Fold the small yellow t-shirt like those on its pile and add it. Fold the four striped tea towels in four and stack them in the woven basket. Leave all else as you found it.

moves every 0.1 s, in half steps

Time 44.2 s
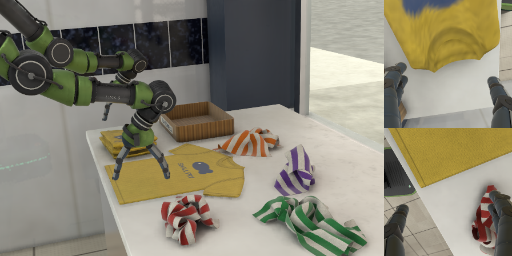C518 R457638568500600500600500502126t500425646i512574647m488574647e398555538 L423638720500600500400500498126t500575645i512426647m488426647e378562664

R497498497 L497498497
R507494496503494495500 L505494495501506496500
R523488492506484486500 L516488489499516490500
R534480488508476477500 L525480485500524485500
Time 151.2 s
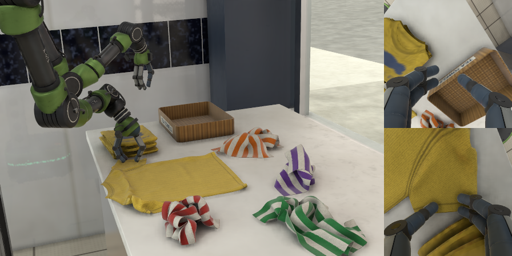C518 R437659655500600500402500522030t500476645i512523647m488523647e401590575 L446611739500600500547500588030t500524645i512477647m488478647e382592668

Ri500500501
Rt500500501
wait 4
Rt500506500i500494500m500495500
hold
Rt500506500i500494500m500495500
Rt500506500i500494500m500495500
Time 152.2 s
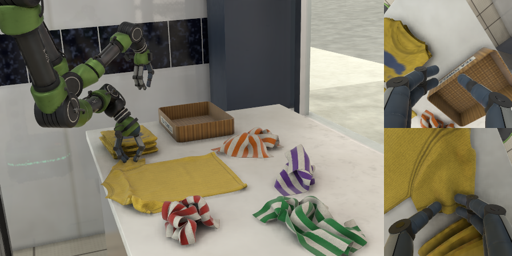C518 R437659655500600500402500522020t500482646i512518647m488519646e401590576 L446611739500600500547500588030t500524645i512477647m488478647e382592668

Rt500506500i500494500m500495500
Rt500506500i500494500m500495500
Rt500505500i500494500m500495500
Rt500505500i500495500m500496500
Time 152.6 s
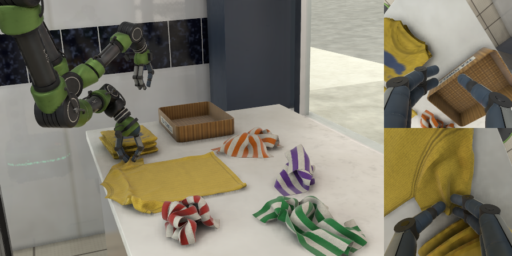C518 R437659655500600500402500522007t500488646i512511647m488513646e401590576 L446611739500600500547500588030t500524645i512477647m488478647e382592668

Rt500505500i500495500m500496500
Rt500505500i500495500m500496500
Rt500505500i500495500m500496500
Rt500501500i500494500m500495500
Ri500493499m500494500
Ri500498499m500493499
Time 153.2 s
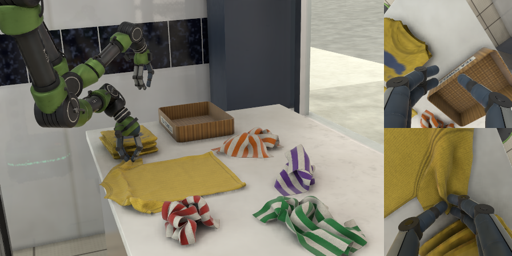C518 R437659655500600500402500522000t500490647i512506648m488509648e401590576 L446611739500600500547500588030t500524645i512477647m488478647e382592668

Rm500493499
R499504496m500492499
Rt500506498i500495498m500496498
Rt500515493i500487495m500490495
Rt500523487i500480490m500483490
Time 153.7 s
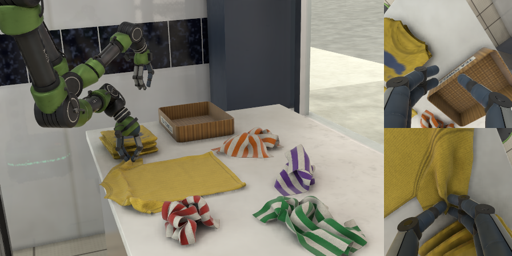C518 R437659655500600500402500522000t500491646i512506647m488506647e401590576 L446611739500600500547500588030t500524645i512477647m488478647e382592668

Rt500527484i500478489m500480489
Rt500526485
hold
hold
hold
R499504496
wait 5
R500488492507500502500
R502476485514500504500
